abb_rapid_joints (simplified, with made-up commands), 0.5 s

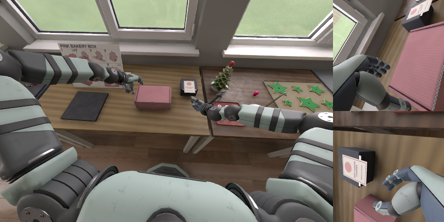R joints 94 46 58 113 12 33 80, 562 -99 118, 71 70 -7, 19 -29 -94, 32, tips 12 17 104, 20 61 105, 5 61 105, -8 34 56. L joints 135 38 17 103 7 -1 -53, 569 242 167, 8 -4 -100, -90 42 -9, 72, tips 13 3 104, 17 -81 105, 4 -82 105, -11 -82 102. Torso joints 683. Base. Head 7 58. Camera 123 9 662, 52 7 -85, 12 -99 0
T_ROB_R: MoveAbsJ [94.0,45.9,57.5,113.3,12.0,32.9,80.5], v10, fine, tool0;
T_ROB_R: g_MoveTo 31.9;
T_ROB_R: Set_thumb [12.4,16.9,104.3];
T_ROB_R: Set_index [19.9,61.3,105.3];
T_ROB_R: Set_middle [5.4,61.4,105.2];
T_ROB_R: Set_ring [-8.5,34.0,55.8];
T_ROB_L: MoveAbsJ [134.8,37.8,17.1,103.2,6.7,-1.0,-53.3], v10, fine, tool0;
T_ROB_L: g_MoveTo 72.0;
T_ROB_L: Set_thumb [12.7,3.1,104.1];
T_ROB_L: Set_index [17.4,-81.4,105.1];
T_ROB_L: Set_middle [3.6,-81.7,105.2];
T_ROB_L: Set_ring [-10.7,-82.2,102.4];
Set_torso [683.2];
Set_base [0.0,0.0,0.0];
Set_head [7.1,58.0];

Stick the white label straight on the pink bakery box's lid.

T_ROB_R: MoveAbsJ [87.9,46.4,60.0,104.1,5.5,16.8,90.0], v80, fine, tool0;
T_ROB_R: g_MoveTo 31.6;
T_ROB_R: Set_thumb [12.4,16.7,104.3];
T_ROB_R: Set_index [19.9,60.9,105.4];
T_ROB_R: Set_middle [5.4,60.8,105.3];
T_ROB_R: Set_ring [-7.7,34.0,55.4];
T_ROB_L: g_MoveTo 72.1;
T_ROB_L: Set_thumb [12.8,3.0,104.1];
T_ROB_L: Set_index [17.5,-81.7,105.0];
T_ROB_L: Set_middle [3.6,-81.5,105.2];
Set_base [0.1,0.0,0.0];
